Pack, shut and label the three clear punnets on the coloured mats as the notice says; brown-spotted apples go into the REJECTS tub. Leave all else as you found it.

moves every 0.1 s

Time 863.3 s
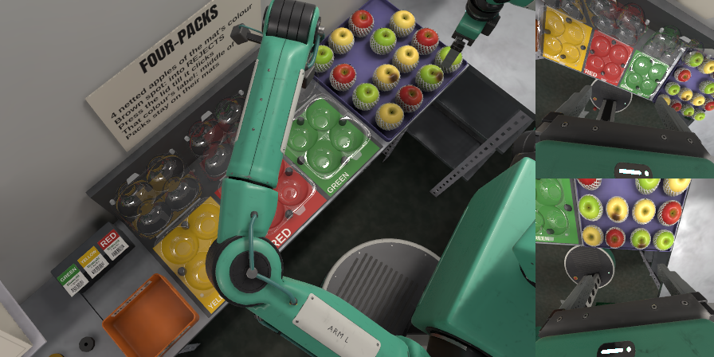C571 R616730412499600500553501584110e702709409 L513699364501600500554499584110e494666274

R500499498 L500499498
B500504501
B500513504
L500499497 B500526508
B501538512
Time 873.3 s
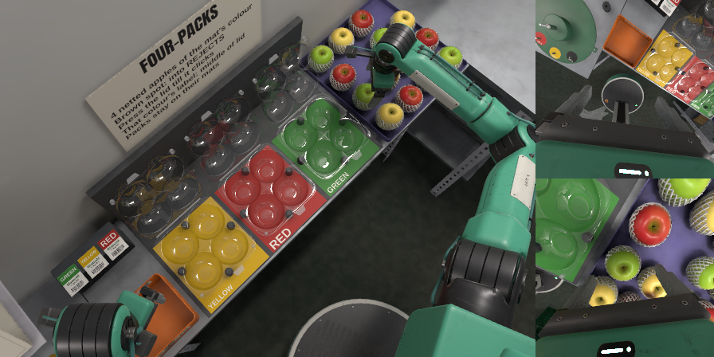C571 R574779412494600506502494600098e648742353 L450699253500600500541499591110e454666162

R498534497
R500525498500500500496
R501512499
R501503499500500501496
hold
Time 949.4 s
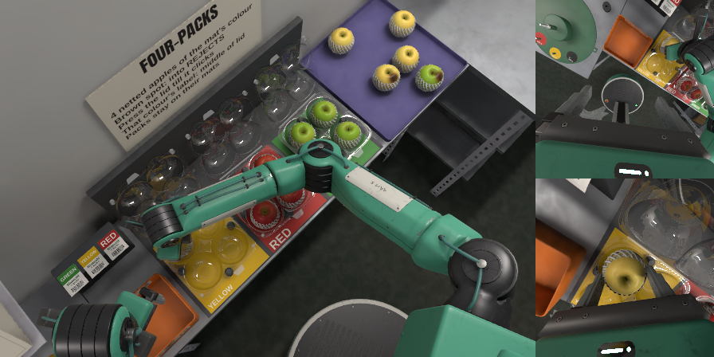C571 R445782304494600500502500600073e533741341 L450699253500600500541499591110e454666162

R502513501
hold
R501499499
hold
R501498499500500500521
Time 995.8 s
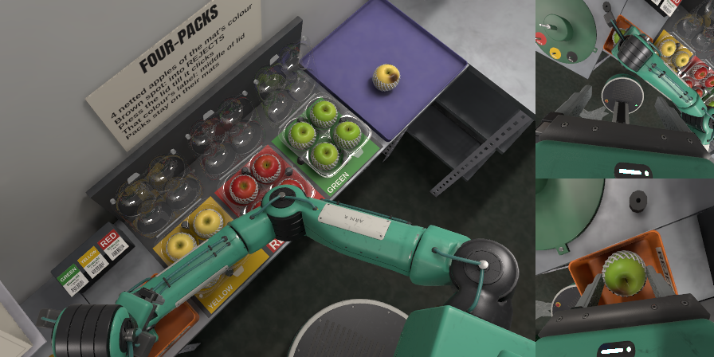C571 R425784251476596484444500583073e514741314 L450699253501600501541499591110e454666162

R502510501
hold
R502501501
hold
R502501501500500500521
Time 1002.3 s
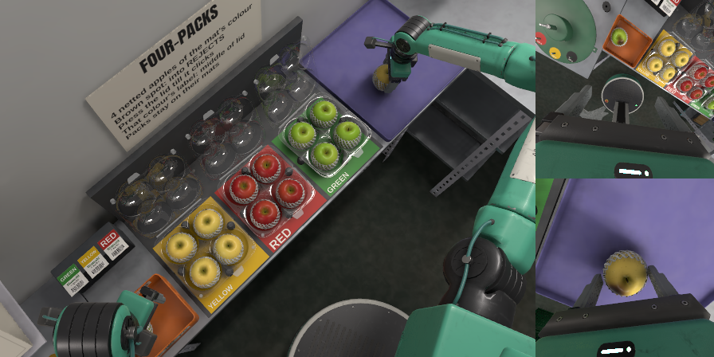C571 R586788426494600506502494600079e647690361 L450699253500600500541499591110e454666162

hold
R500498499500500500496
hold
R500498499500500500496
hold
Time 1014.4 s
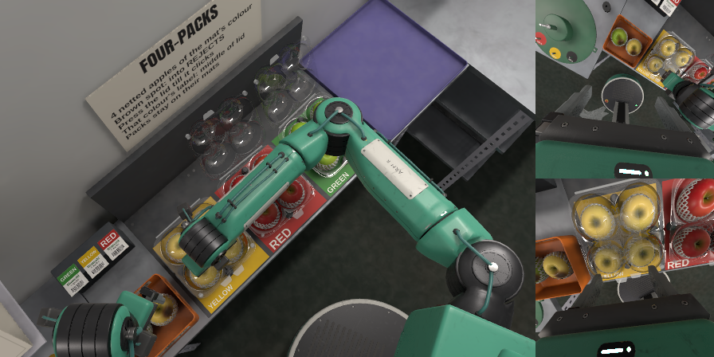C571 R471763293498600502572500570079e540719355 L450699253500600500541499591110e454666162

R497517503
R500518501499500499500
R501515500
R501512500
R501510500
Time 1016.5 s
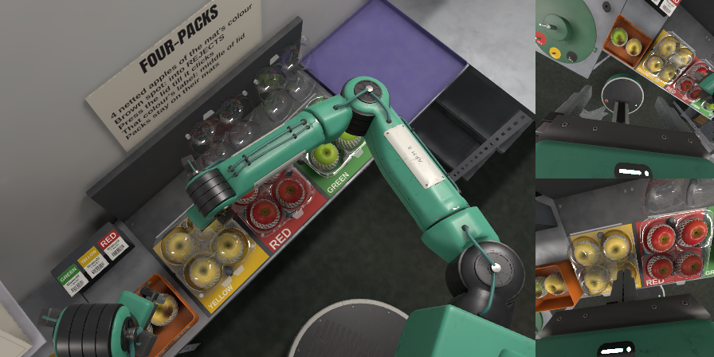C571 R473750318491599509572500570000e553712364 L450699253500600500541499591110e454666162

R505469548506500505500e525483513
R506470548505500505500e526485512
R506469549505500505500e524486510
R506471549506500505500e524488509
R503472549506500505500
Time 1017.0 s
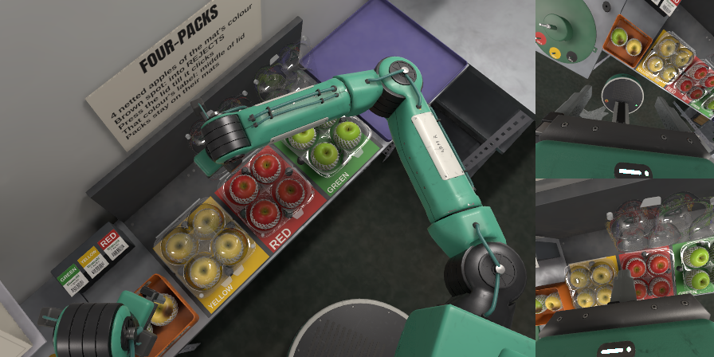C571 R475735344482597518571500570000e567704370 L450699253500600500541499591110e454666162

R500475551506501505500
R496482552
R493490552
R490499547
R489506538
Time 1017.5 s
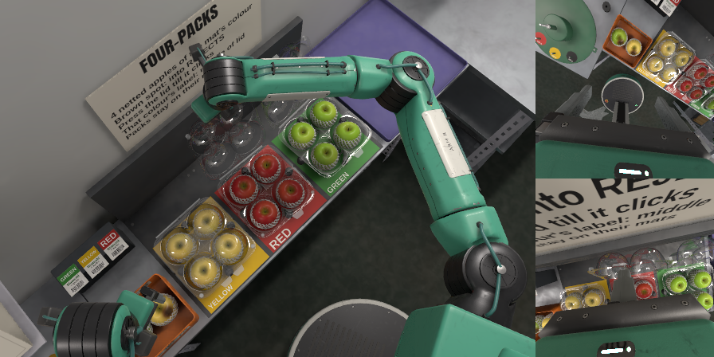C571 R471730371479595522572500569000e573702372 L450699253500600500541499591110e454666162

R492515524e496504499
R496521511e500504500
R499523503e501507500
R500520499
R500513498
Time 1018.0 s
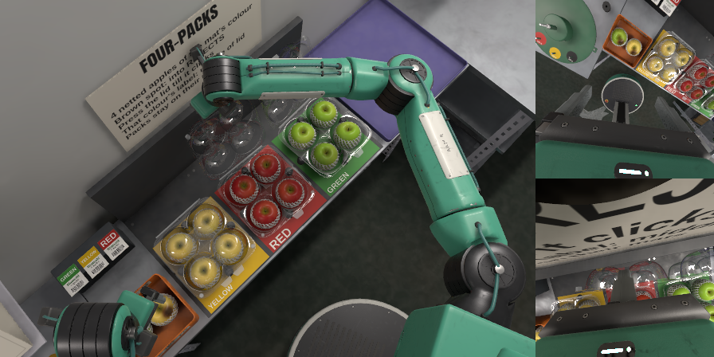C571 R469740376479595522572500569000e573705372 L451699253500600500541499591110e454667162

hold
hold
hold
hold
hold
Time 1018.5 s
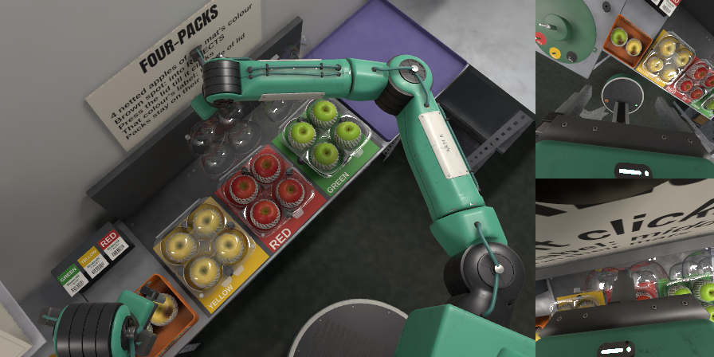C571 R469741376479595522572500569000e573705372 L450699253500600500541499591110e454667162

R508496490
R516492482
R522490475
R525490472
R530492467
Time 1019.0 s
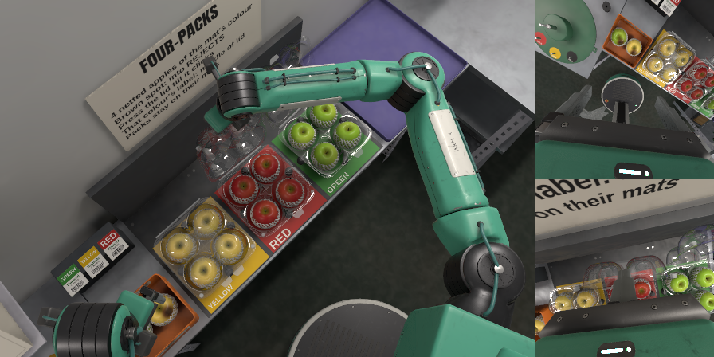C571 R478737366478595523572500569000e579705373 L450699253500600500541499591110e454667162

R534495463
R537500461
R537505460e522499503
R536512461498500499500
R535518462497500497500
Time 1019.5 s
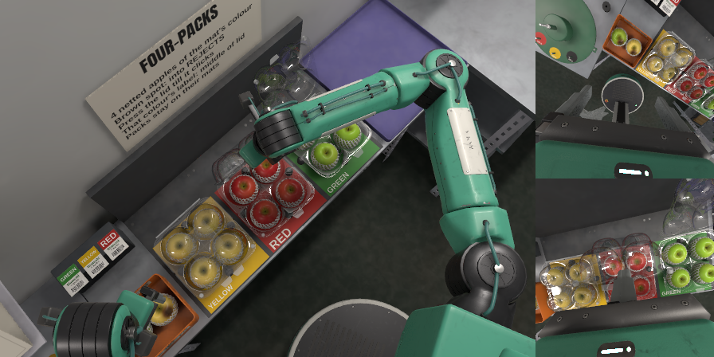C571 R497740347479595522572500569000e591705375 L450699253500600500541499591110e454666162

R534525463496500496500
R531530466495500496500
R529536469495500496500
R526538472496500496510
R521535477497500496508
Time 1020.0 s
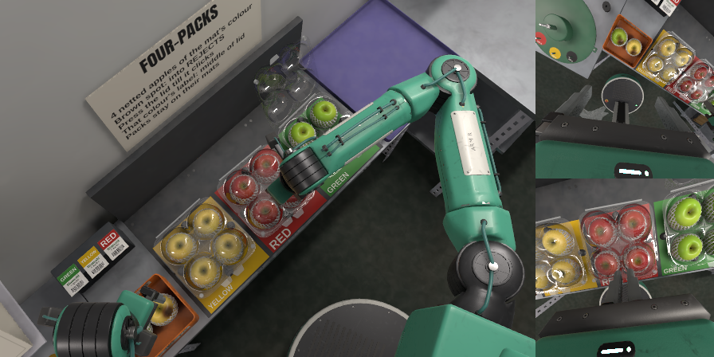C571 R513758331486598515572500569010e598710375 L450699253500600500541499591110e454666162

R515528482497499497525
R503509492496499497500
R494494501495500496540
R490492506494501495526
R492499507494500494524e490497500
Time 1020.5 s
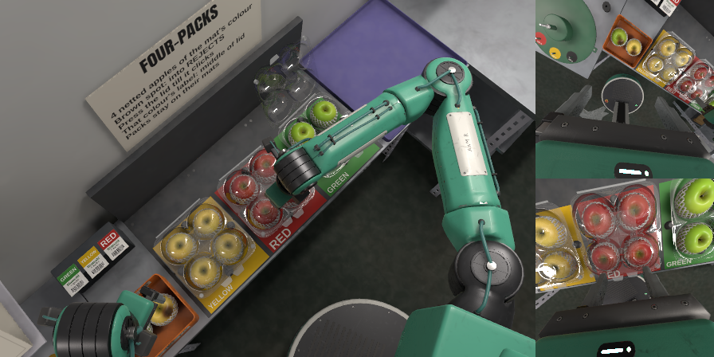C571 R512761330493600506572501569071e596712375 L450699253500600500541499591110e454666162

R494506506494500493500
R495511505495500495500
R498516503497500497500
R500518501
R500515499
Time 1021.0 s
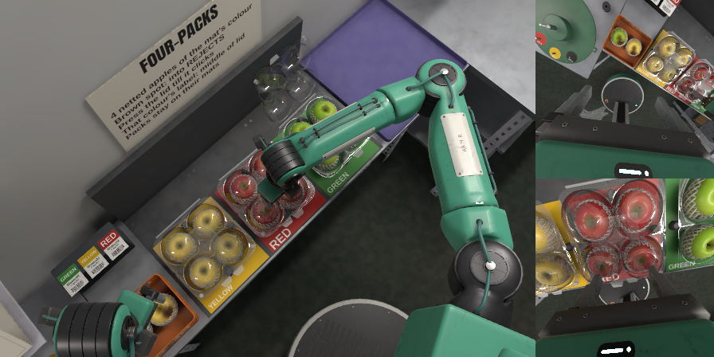C571 R510769332500600500572500570080e594714374 L450699253500600500541499591110e454666162

R501512499
R501509499
R501509499
R500509499
R500511500
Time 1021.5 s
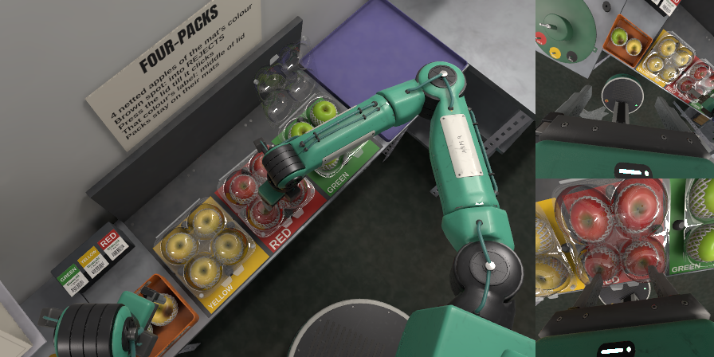C571 R510773332499600499572501570079e594715374 L451699253500600501541499591110e454666162

R500510500
hold
hold
hold
hold
hold
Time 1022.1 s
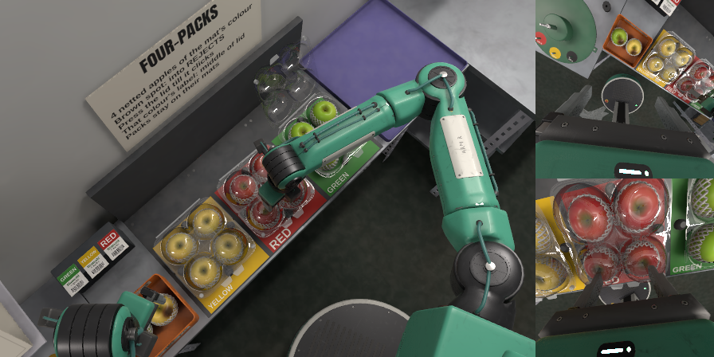C571 R510774332499600499572501570079e594716374 L451699253500600500541499591110e454666162

R500492502501500499515
R500478506501501500460
R501464517503501502460
R504459530504500503460
R506462539505500504460
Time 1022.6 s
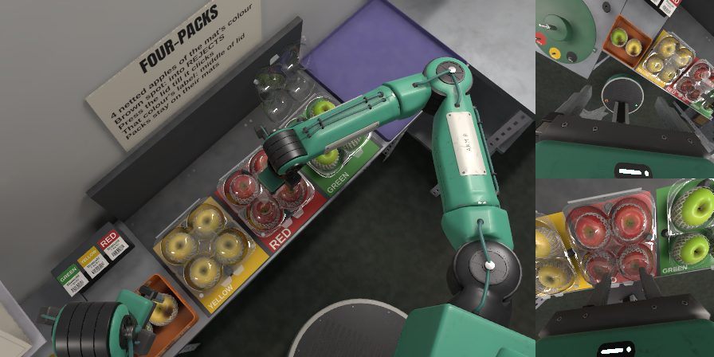C571 R510762339497600502572500570041e598712375 L450699253501600500541499591110e454666162

R506466546506500505460
R505469548506500505500
R505470549505500505500e521488499
R505470548505500505500
R506470547506500505500
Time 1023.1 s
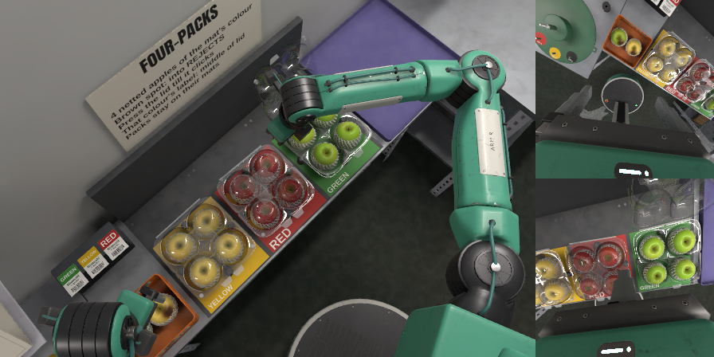C571 R512746365488599511572501570000e611705374 L450699253500600500541499591110e454666162

R506470547506500505500
R505470548506500505500
R502472550506500505500
R500476551506500505500
R496483551
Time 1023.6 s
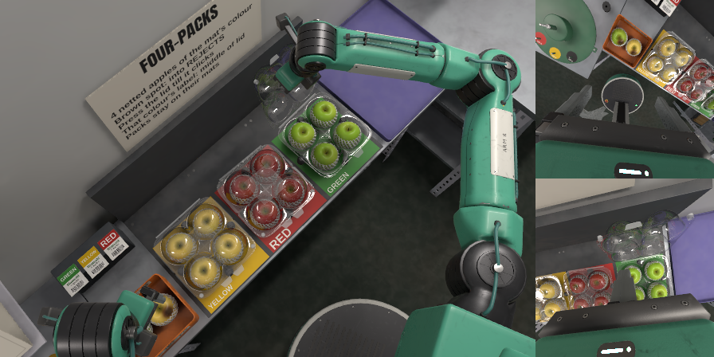C571 R514732391479596521571501570000e616703374 L450699253500600500541499591110e454666162

R492490552
R489499546e477499504
R488507537e479500503
R492515523e486501502
R496521510
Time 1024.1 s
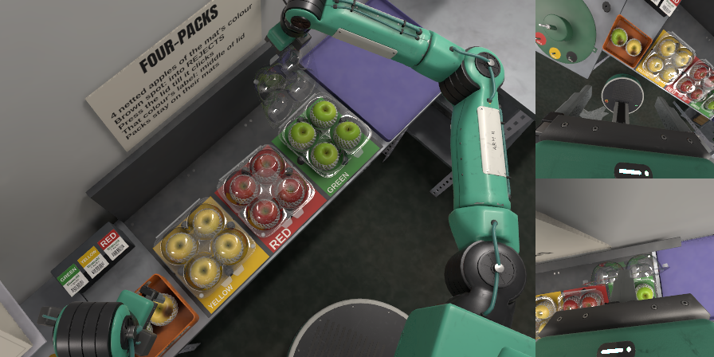C571 R508733413478595521572501570000e608703375 L450700253500600500541499591110e454666162

R499522503
R501520499501500500500
R501512498
R501507498
hold
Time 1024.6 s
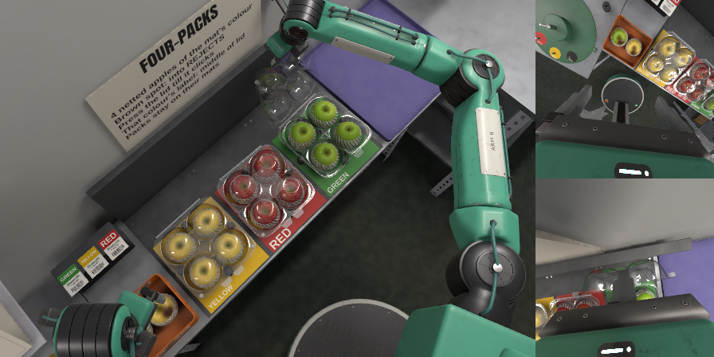C571 R508741415478595522572500570000e609705375 L450699253500600500541499591110e454666162

hold
hold
hold
R501498497
hold
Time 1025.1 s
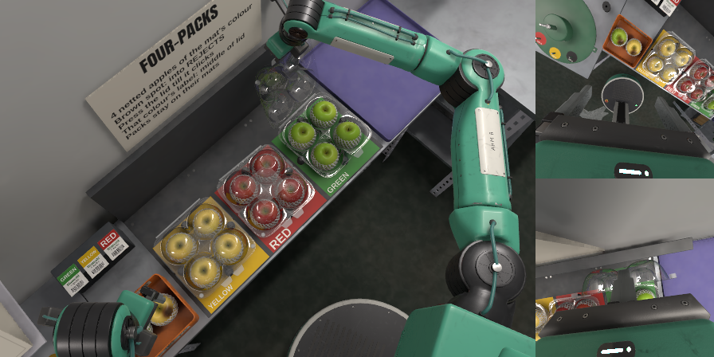C571 R508741414478595522572500570000e609705375 L450699253500600500541499591110e454666162

R501498498
hold
hold
R508494490
R516491482
R522489476
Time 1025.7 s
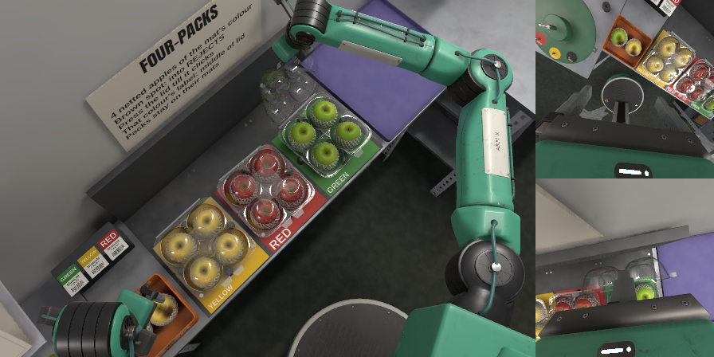C571 R512739410478595522572500570000e613705374 L450699253501600500541499591110e454666162

R525490473
R530492467
R534495463
R536500460
R536505460499500500500
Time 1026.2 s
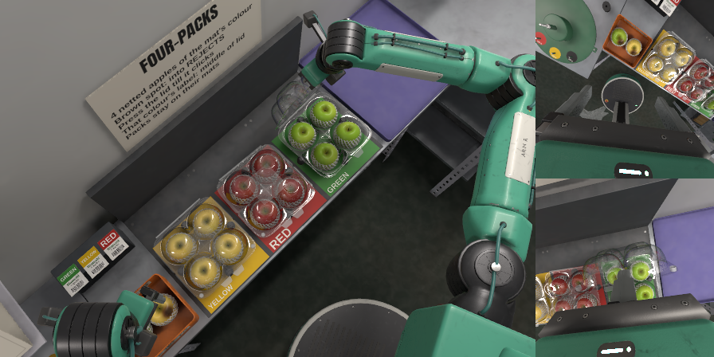C571 R529737392478595523572500570000e631702370 L450699253500600500541499591110e454666162

R537512460498500499500
R535518462496500498500
R534524463496500496500
R531529466496500496500e525496487
R529535469495500496500e521498488
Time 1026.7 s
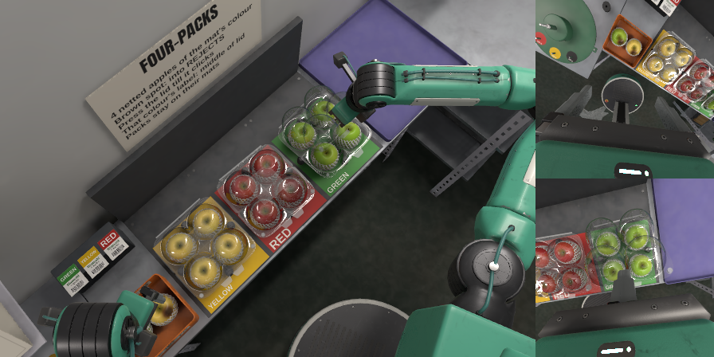C571 R547750374483597518572500570000e649699361 L450699253500600500541499591110e454666162

R526538472495500497510
R520535477496500497508
R515527482497500497527
R504509492497500496500
R494494502496500496540
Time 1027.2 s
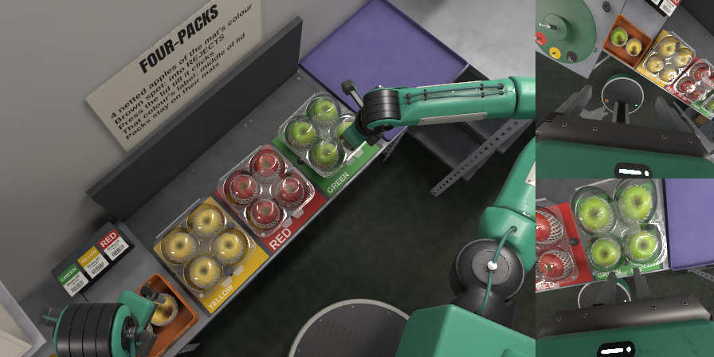C571 R554762366489599511572500570040e654698358 L450699253500600500541499591110e454666162

R490492507494500495532
R492499507493500493532
R494506506494500493500
R495511505495500495500
R497516502497500497500
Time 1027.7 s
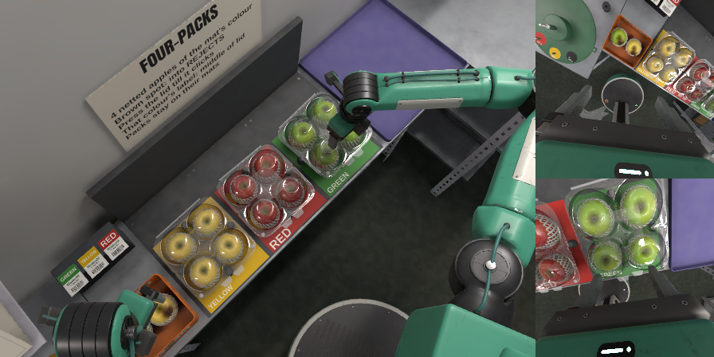C571 R549765370499600500572500570079e644700364 L450699253500600500541499591110e454666162

R499517500
R501515499
R501511499
R501509499
R500509499
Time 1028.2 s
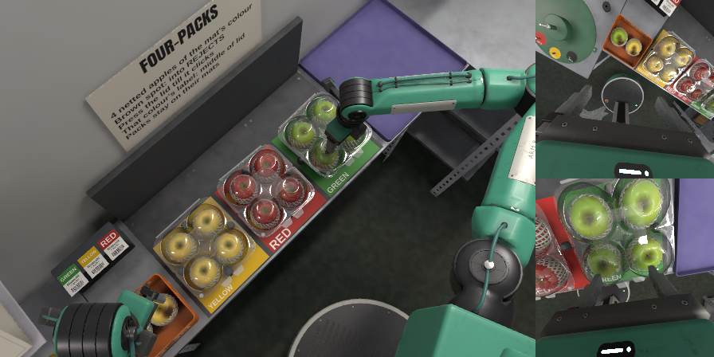C571 R549772370500600500572500570079e642701365 L450699253500600500541499591110e454666162

R500510499
R500511500
R500510500
hold
hold
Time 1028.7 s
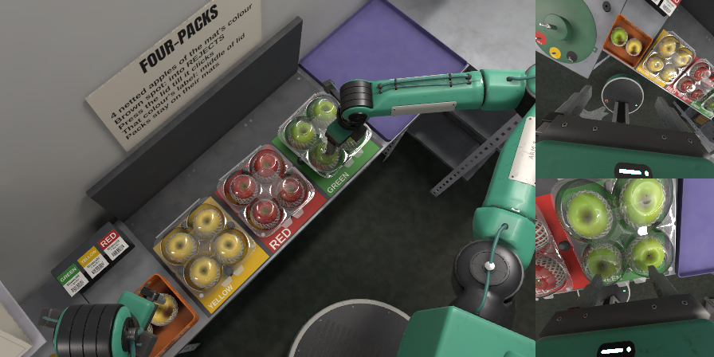C571 R550774370499600499572501570079e642701365 L451699253500600501541499591110e454666162

hold
hold
R499492500
R497479499
R489468492502499500500
R481467483504497500495
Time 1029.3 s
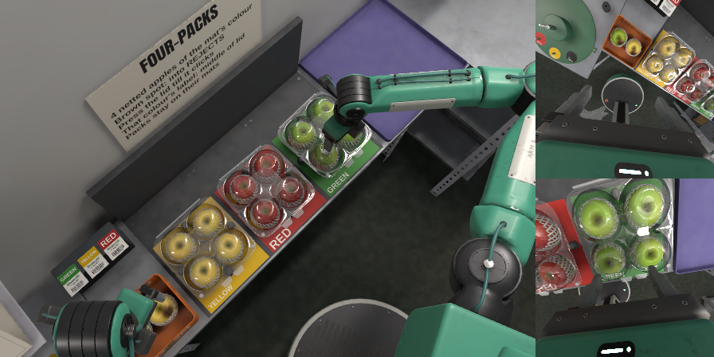C571 R546765368500600501571500571079e641701365 L450699253500600500541500591110e454666162

R473477477507492500500
R468489476510488500495
R462496473511486499500
R457497469512486499496
R455497467512486500500e438512513
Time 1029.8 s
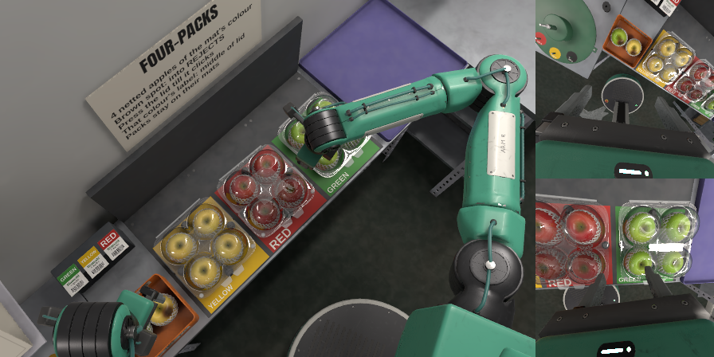C571 R528761355498598519554485583067e621707372 L450699253500600500541500591110e454666162

R455496466511486500497e435508509
R455495467511486500500
R456496467512486500496
R455497467512486500500
R454497466512486499496
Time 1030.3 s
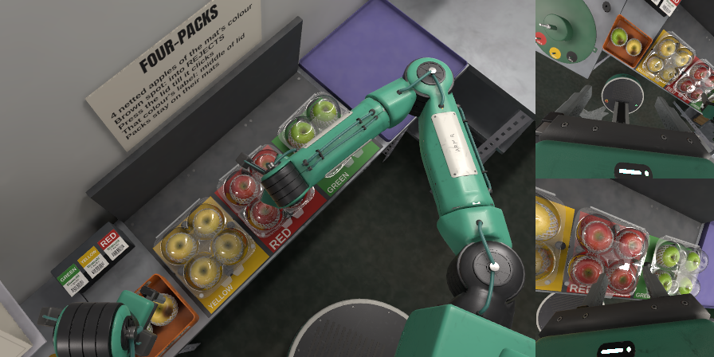C571 R504759338491592538532467589056e587711374 L450699253500600500541500591110e454666162

R455496467511486499500e434504486
R455495466511485500497e436496482
R455495466511486500500e439485480
R455495466512486500496e440478476
R455494467512486501500e444479472
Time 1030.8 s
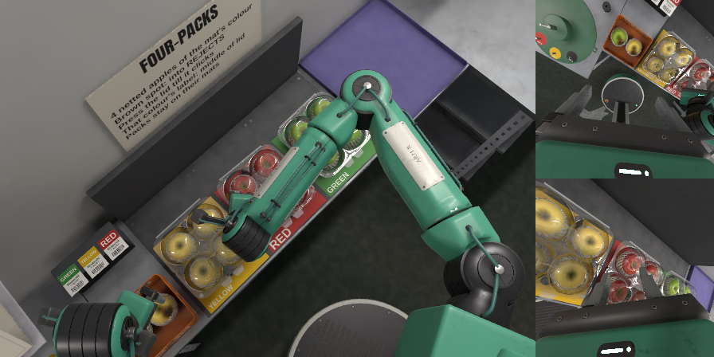C571 R480758320480583553509448585049e553707364 L450699253500600500541499591110e454667162

R455495467511486500497e448477469
R454495466511486500500e450480466
R454495466511486500496e454487464 Le499502502
R455496466511486500500e458494462
R455495466511486500497e461495460
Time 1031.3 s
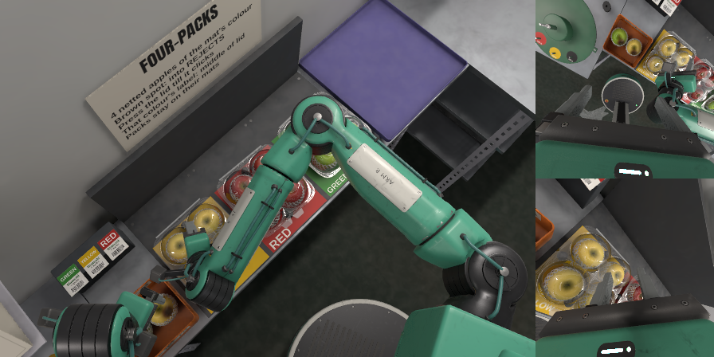C571 R456756302466571562489432572039e528699346 L450700253501600500541499591110e454666162

R454493466511486500500e464494459
R455495466511486500496e469496461
R455494466511485500500e471496459
R456495467512485500497e474498459
R459495470512486500500e479499463
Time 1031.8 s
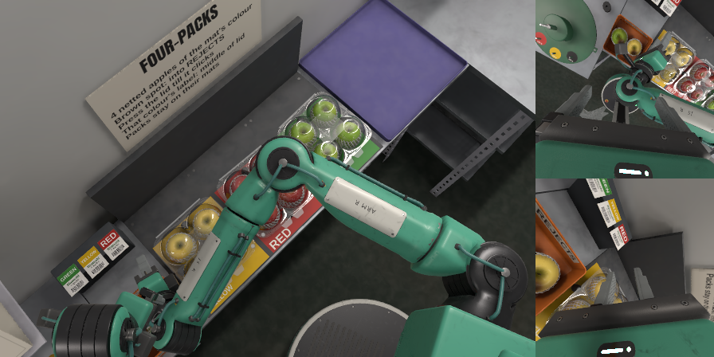C571 R432754284450558565472419551032e512695325 L450699253500600500541499591110e454666162

R463497474511486500500e483499467
R466501482509488500500e487503473
R466507489507491500500e489509476
R465519502504495500500e491517480
R465527513501497501497e493523485
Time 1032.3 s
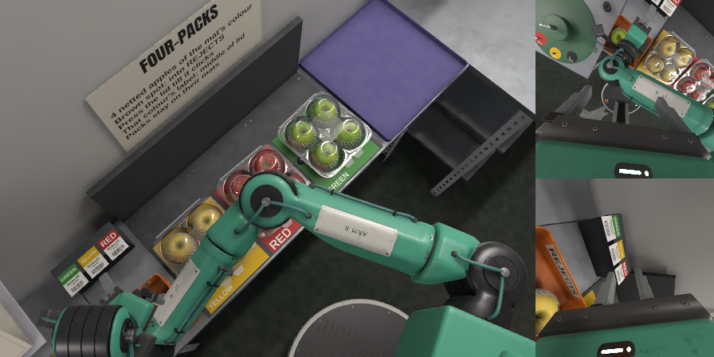C571 R412759277440550563465413535031e505698310 L450699252500600501541499591110e454666162

R474527518
R484520517499500500500
R494511511
hold
hold
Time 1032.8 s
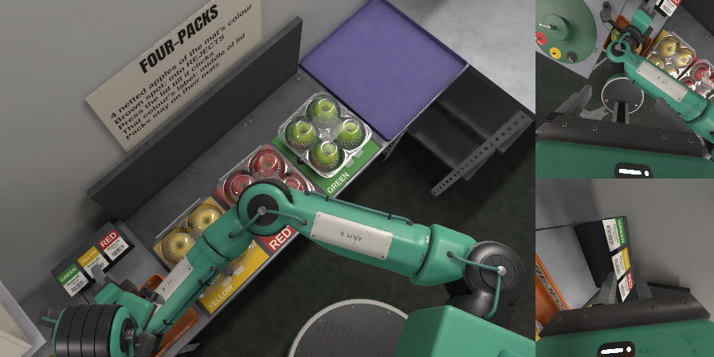C571 R406766283440550562465413536029e504704308 L450699253500600501541499591110e454666162

hold
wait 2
R502500501
R502501503
hold
hold
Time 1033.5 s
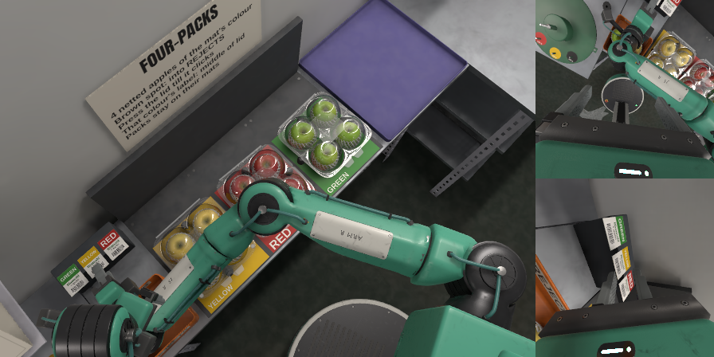C571 R406767283440550562465413536029e504705309 L450699253501600501541499591110e454666162

hold
R496507502
R491514504
R490515507
R491510510
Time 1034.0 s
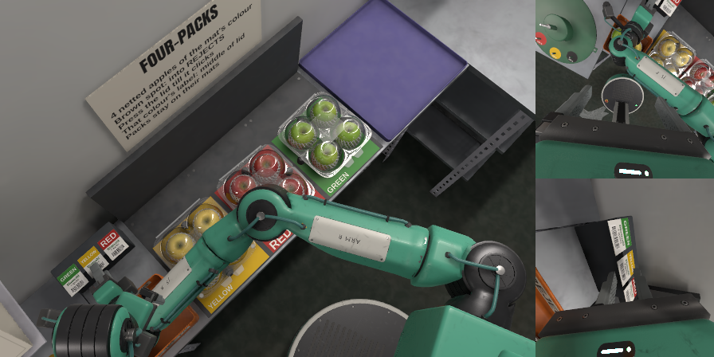C571 R402772285440550562465414536029e503709306 L450699253501600501541499591110e454666162

R495504508
R499500503
hold
R502499499500500500471
hold
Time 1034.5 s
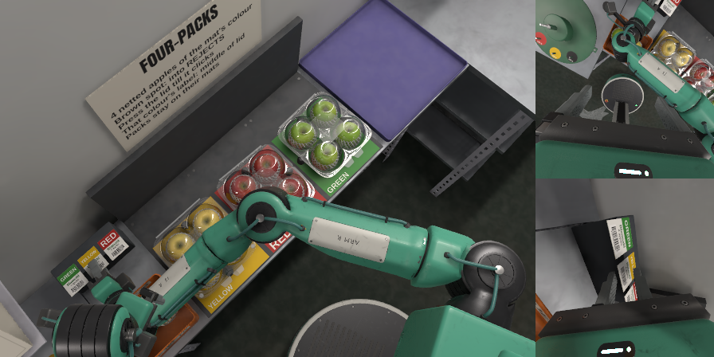C571 R401773287440550562465414536022e503710306 L450699253500600501541499591110e454666162

hold
hold
R501499500
R503489498
R507479495e500486502
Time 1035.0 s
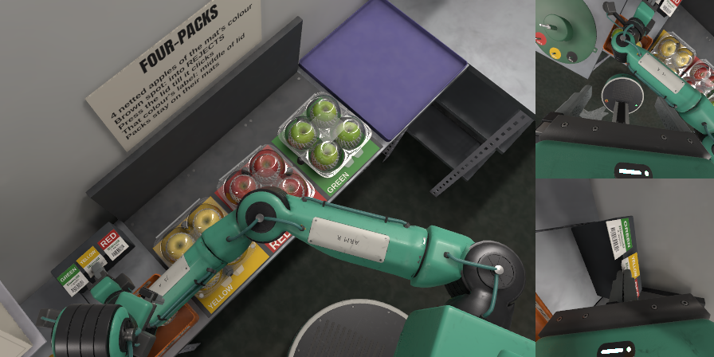C571 R401773286440550562465414536000e503709306 L450700253501600501541499591110e454666162

R512475494
R518476494
R531479495
R544483498499500500500
R552490506497500498500e515484533
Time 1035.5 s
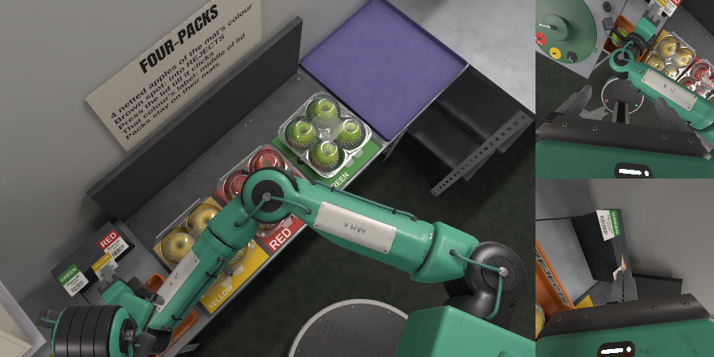C571 R414761283440550562465414536000e506700315 L450699252501600501541499591110e454666162

R556496513495501496500e520485538
R557500516495501495500
R556501516495500495500
R557502516495500495500
R557502517495501495500e528495536
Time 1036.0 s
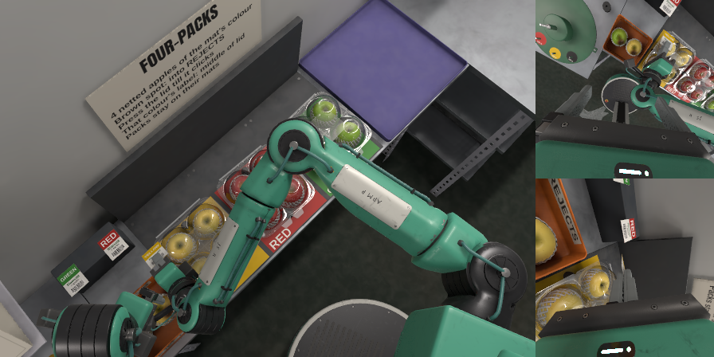C571 R442759291443559557459420543000e519694336 L450699253501600501541499591110e454666162

R555501516496501495500e528495533
R554502516496501495500e528497530
R542506512497501496500e522502523
R528509508497501498500e515505515
R514508503
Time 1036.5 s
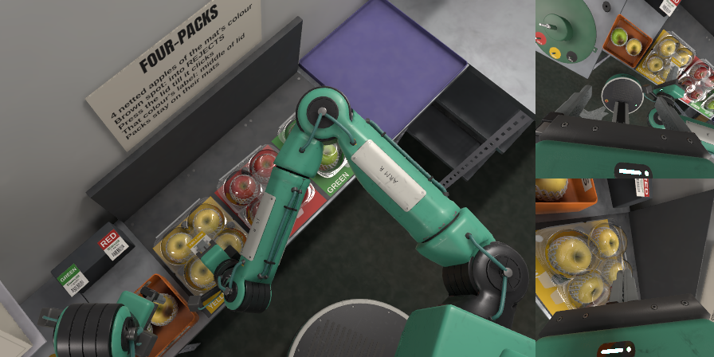C571 R465761298448566553454425548000e531693349 L450699253500600500541499591110e454666162

R505503501500500499500
hold
hold
hold
hold
hold
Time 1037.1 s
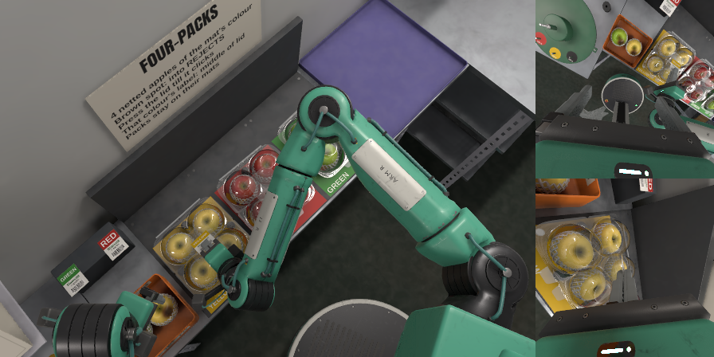C571 R466762299448567553453426548000e532693349 L450699253500600500541499591110e454666162

R501499499
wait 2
R497507503496500497500
R494515507493500493500
R494516508490501490500
R497512505488501488500
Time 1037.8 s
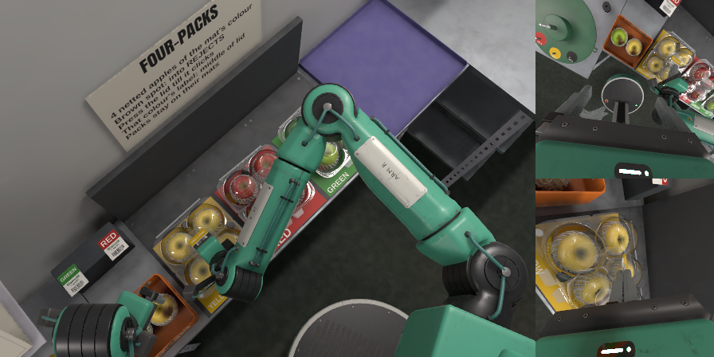C571 R464768301457577546446437556000e534696351 L450699253500600500541499591110e454666162

R500509502486500487500
R501506500485500487500
R501505500486500488500
R501504499486500488500e504504503
R502504499486500487500e504503503
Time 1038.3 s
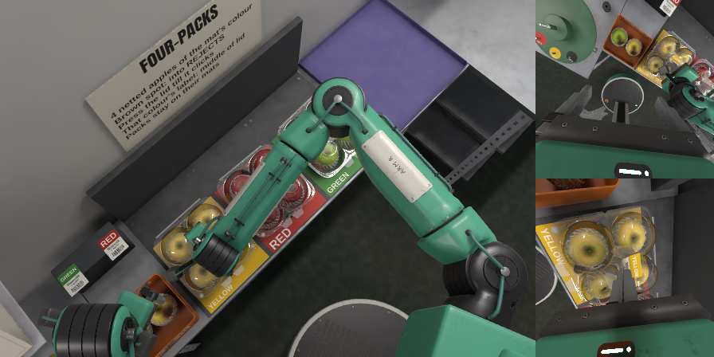C571 R464771301477595523434467568000e538698355 L450699253500600500541499591110e454666162

R501503499486500487500
R502503499486500487500
R502501499487501487500
R502501499488501489500
R501501498491500492500
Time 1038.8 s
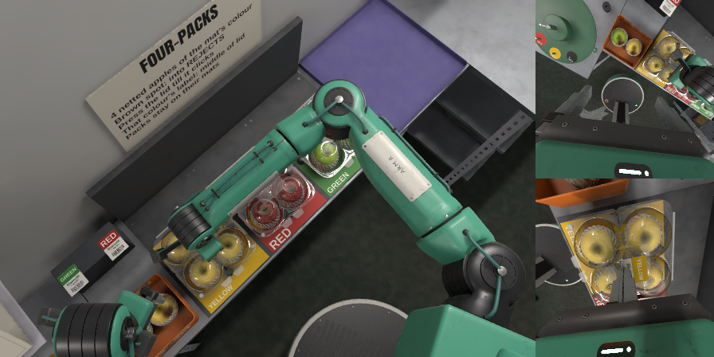C571 R464772301499600500431499572000e539701356 L450699253500600500541499591110e454667162

R502503498495500495500
R502505498
R502505499
hold
hold
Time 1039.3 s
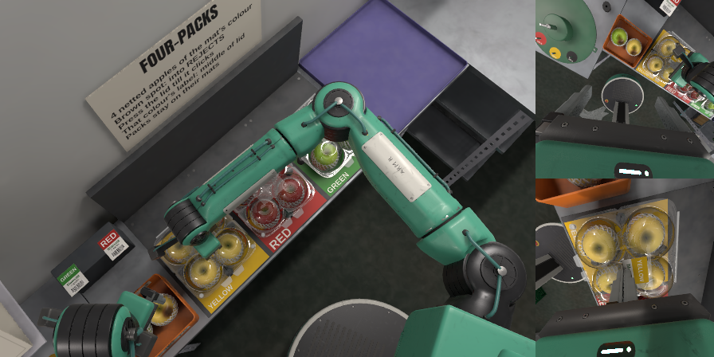C571 R464773301502600498430503572000e539703356 L450699253500600501541499591110e454667162

R502504499500500500513
hold
hold
hold
R501500500501500500512
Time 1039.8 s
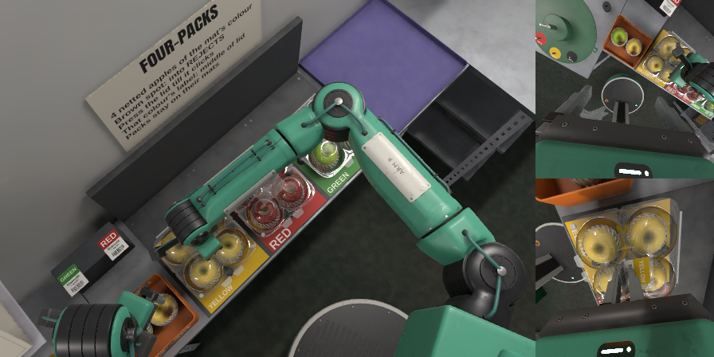C571 R464773300502600497430504571022e539703356 L450699253500600500541499591110e454667162

R501496499502500501500
R501492499503500503516
R501491498
hold
hold
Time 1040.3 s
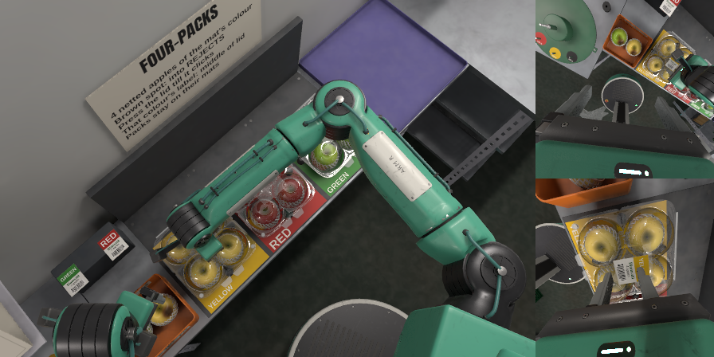C571 R464771300500600500430500572042e539702356 L450699253500600500541499591110e454667162

R501499500500500500495
R497501504
R493502508e497500498
R494506507
R498507503
